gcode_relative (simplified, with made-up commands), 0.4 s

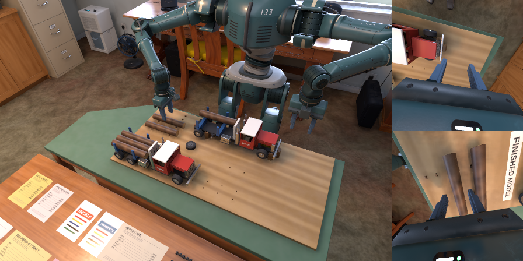R 399 -270 68, -1 1 -100, 100 2 -1, 48. L 365 306 187, 0 0 -100, -1 100 0, 50. Base. Camera 1116 342 845, -61 -39 -69, -49 87 -6

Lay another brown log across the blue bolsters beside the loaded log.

T1 G91 G1 X-0.4 Y0.3 Z-2.8
